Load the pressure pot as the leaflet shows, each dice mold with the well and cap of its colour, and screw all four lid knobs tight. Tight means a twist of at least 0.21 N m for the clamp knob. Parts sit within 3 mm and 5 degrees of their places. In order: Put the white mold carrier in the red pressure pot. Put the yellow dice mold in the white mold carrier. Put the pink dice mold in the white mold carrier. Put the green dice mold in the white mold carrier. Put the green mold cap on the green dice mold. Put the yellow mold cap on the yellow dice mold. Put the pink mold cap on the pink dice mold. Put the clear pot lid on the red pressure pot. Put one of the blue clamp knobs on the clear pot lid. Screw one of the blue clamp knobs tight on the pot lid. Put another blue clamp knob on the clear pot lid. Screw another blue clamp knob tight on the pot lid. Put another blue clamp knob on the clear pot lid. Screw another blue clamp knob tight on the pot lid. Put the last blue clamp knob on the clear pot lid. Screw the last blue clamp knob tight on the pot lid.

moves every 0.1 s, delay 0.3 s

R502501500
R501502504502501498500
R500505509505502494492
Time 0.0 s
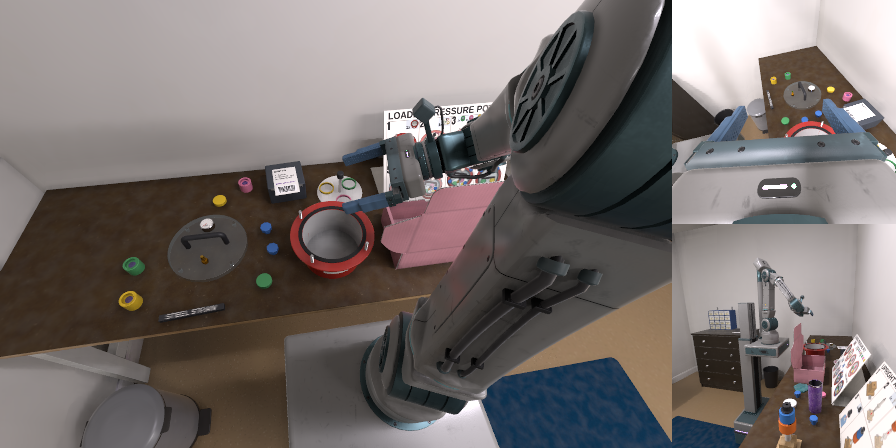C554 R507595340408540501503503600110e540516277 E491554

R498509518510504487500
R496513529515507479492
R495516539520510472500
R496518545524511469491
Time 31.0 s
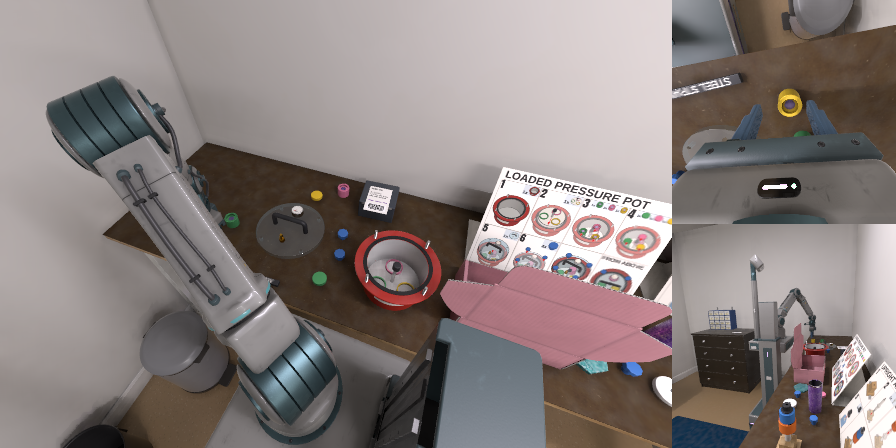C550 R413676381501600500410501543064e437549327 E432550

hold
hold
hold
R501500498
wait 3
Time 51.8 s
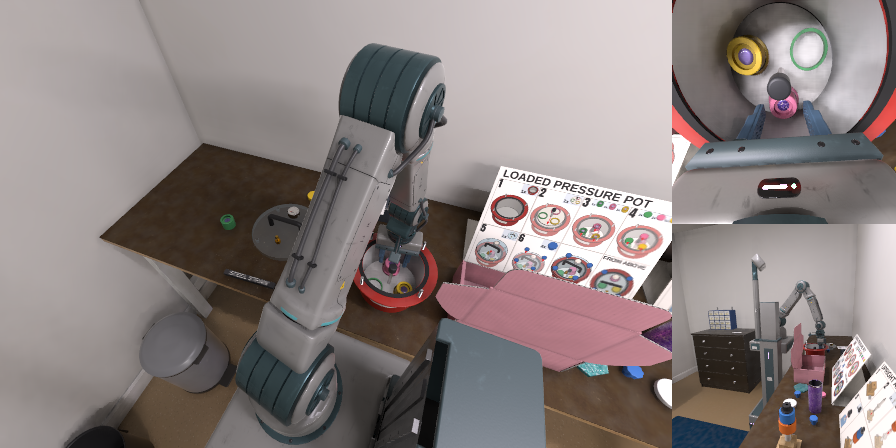C551 R541675358500600500403500525054e512539321 E432550

R470464522521492488503
R458478528525489486500
R452489531526488486500
R449497531523487489500
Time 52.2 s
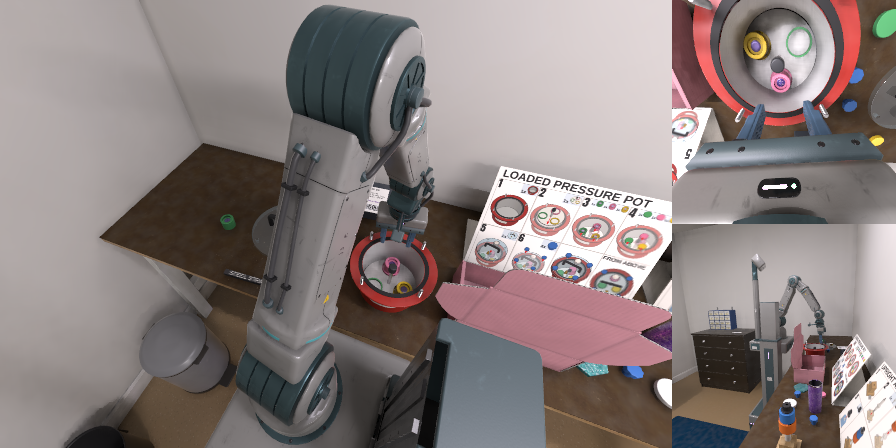C551 R538653361505600508402503521054e500527306 E432550

R447501529518487493500
R443504527513487497500
R438506526510486500504e489510532
R435508525508485503500
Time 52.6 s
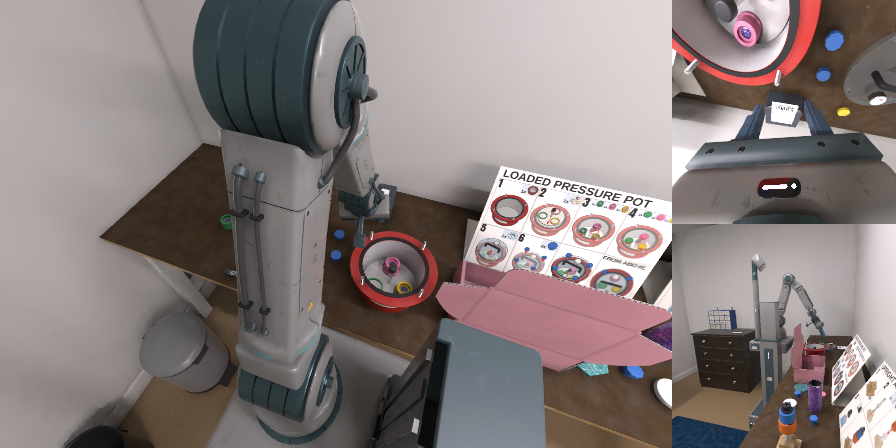C551 R520647374519588544402517508057e488522298 E432550

R433510524505484505505
R433512522503483505500
R433513520502483505506
R432514518500483504500
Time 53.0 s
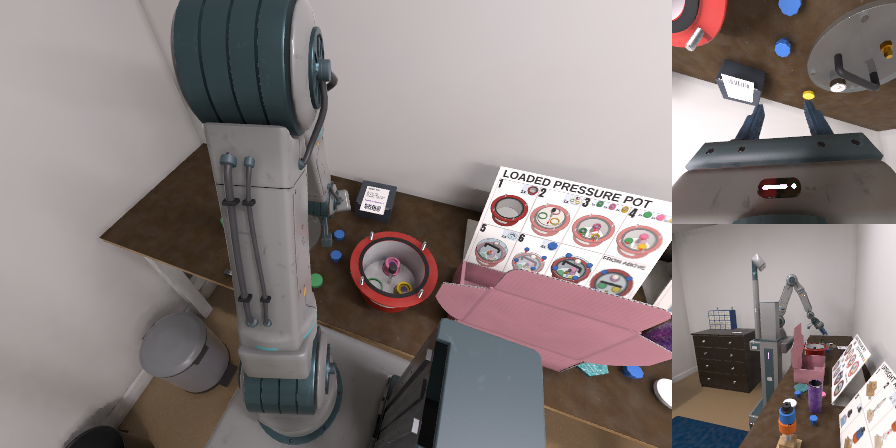C551 R495649387509579561402518491057e482525306 E432550

R433515516498484502500
R434516514494484499500
R434517512490484496500
R435519510485485492500
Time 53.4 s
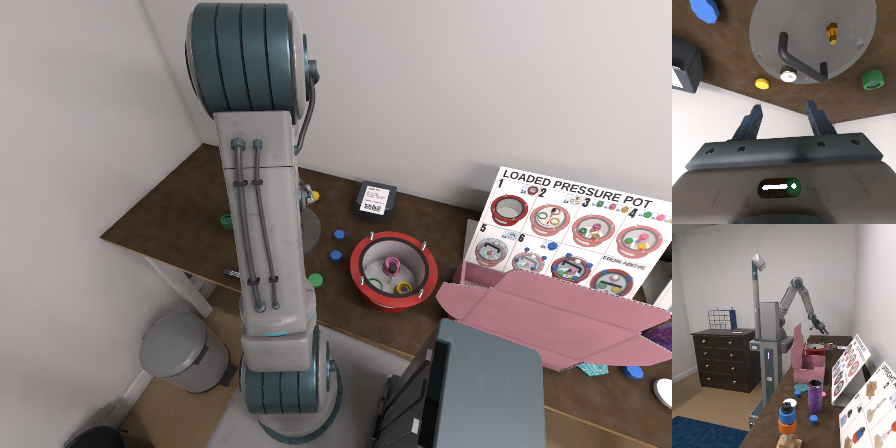C551 R467654396489577562406513468063e478529317 E432550

R436520507481486489500
R440520504477486487500
R447520502475487486500
R456521501477489487500
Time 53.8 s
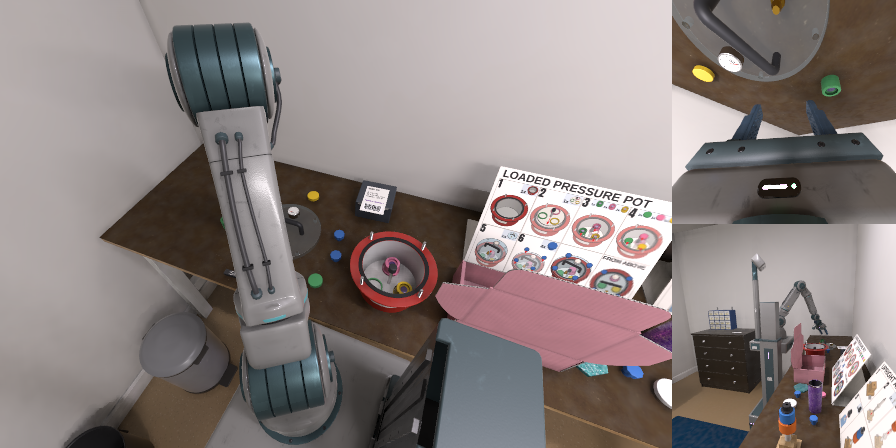C551 R440661403481586547417511446063e466536326 E432550

R467521501480491489500
R482519500487495494500
R494516499494498498500
R502509500
